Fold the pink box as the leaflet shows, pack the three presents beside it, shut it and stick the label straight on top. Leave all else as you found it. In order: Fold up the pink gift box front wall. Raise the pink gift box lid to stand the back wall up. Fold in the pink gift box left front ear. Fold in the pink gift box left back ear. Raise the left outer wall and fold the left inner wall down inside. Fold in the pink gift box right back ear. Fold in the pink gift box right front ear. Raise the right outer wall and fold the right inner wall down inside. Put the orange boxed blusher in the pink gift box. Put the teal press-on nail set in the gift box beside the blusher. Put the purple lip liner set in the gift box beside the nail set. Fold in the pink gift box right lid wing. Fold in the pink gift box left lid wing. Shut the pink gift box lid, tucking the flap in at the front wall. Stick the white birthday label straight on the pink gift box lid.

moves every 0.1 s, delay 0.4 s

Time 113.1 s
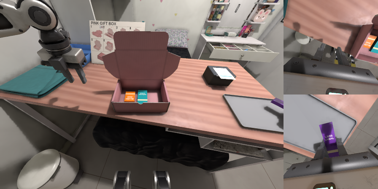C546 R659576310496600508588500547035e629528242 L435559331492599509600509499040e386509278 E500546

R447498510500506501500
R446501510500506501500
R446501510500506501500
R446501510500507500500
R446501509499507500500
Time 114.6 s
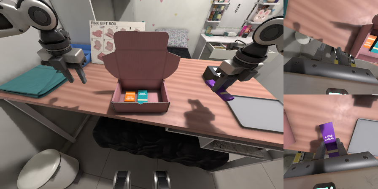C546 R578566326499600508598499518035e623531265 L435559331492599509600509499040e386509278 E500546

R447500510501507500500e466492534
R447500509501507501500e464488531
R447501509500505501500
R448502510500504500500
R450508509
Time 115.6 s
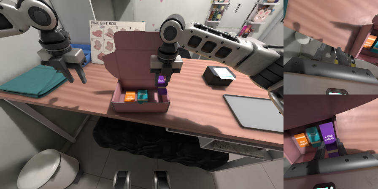C546 R520569337501600508600499497035e586530302 L435559331492599509600509499040e386509278 E500546

R500503501500500501500
R500518501
R500533500
R500539500e504515497
R500537500
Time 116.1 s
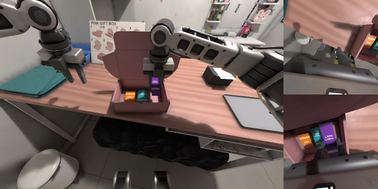C546 R516571338501600509600500497035e580531304 L435559331492599509600509499040e386509278 E500546

R501528500
R500519500
R500509500
R500503499500499500506
hold
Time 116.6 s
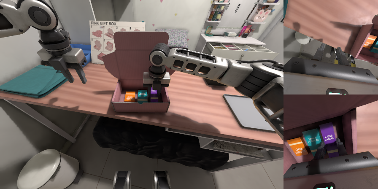C546 R516589338500600509600500497035e581538303 L435559331492599509600509499040e386509278 E500546

hold
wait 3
R500480501
R500460501
R499453500
R500457499
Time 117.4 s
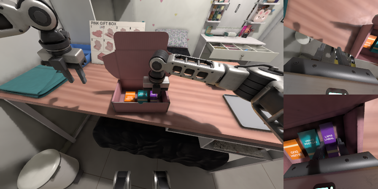C546 R516592338500600509600500498041e581541303 L435559331492599509600509499040e386509278 E500546

R500474500
R500492500
hold
hold
hold
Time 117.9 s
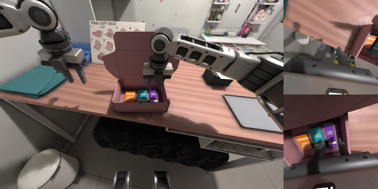C546 R516574338500600509600500498041e581532304 L435559331492599509600509499040e386509278 E500546

hold
R500501500
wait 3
R504491500501500500500 L503494501503506497500
R508482500502498501500 L507488503506513494500
R510480500504493504500 L507486504507515493500
R512482501507489507500 L507487507506514492503
R514484502509487508500 L506488509506514492500
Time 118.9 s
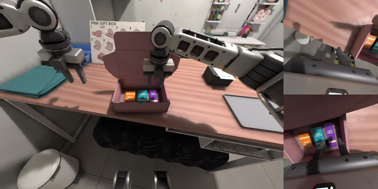C546 R516572338500600509600500498041e580532304 L435559331492599509600509499040e386509278 E500546

R516487501509486508500 L505489510507514492500
R517490500508487508500e531502481 L505489510507514492500
R519492500508487509500e531503478 L504489511507514492500
R519494500508486509500 L504490512507514492500
R520496499508486508500 L504490512506514492500
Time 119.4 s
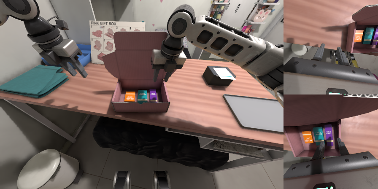C546 R523562338487597520598509516041e594530298 L439551334511597521595496470040e382512273 E500546

R520497499508487508500 L503491512506514492500
R520497499508487508496 L503491513507514492500
R519496499508487508500 L503491513507514492500e499503500
R519496499508487508497 L504491512507514493503e500501501
R520497499509486508500 L504492512507514493500
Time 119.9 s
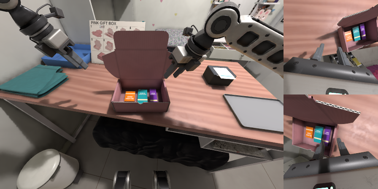C546 R532557338468590528589519540041e608532287 L441545340530591527584488447043e380514272 E500546

R520497500509486508500 L505492512507515492500
R519496503508487509500 L506492512507515492500
R518496507508487509495 L506492511507514492500
R515496512509487508500 L508492510507514492500
R511496516509487508500 L510493510507514492500
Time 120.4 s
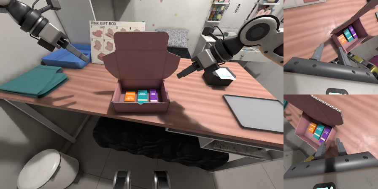C546 R543556337447579531573523565034e619536271 L443541347551582527565485425046e380516272 E500546

R505497519509486508500 L511494509506514493500
R502498521509486508495 L513494507506514493503
R500498522509487508500 L514495506507514492500
R499498522509487508500 L514496505507514492500
R498499521509487507500 L514497503507514492500e510504512
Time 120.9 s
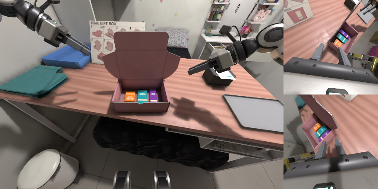C546 R552554342428564528550521584029e622539265 L447537353569569520539487409046e383519278 E500546

R498498521509487508496 L515497502507514492500
R497497521509487508500 L515498502505511494500
R494498520508487507500 L515499502503508496500
R490499518507490506500 L515500502502504498500
R486499516505493504500 L516501503501501499497
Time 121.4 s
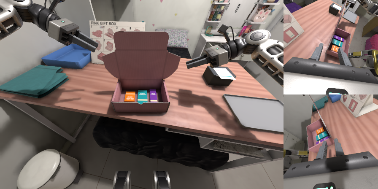C546 R553552354414548516524511596024e614545276 L455534356582556507511496401049e389522285 E500546

R483499512502497502500 L524507501
R479500508 L531515500
R478500503e496500503 L533517500e508504507
R479500500 L530515500500500500494
R488500500 L523511500
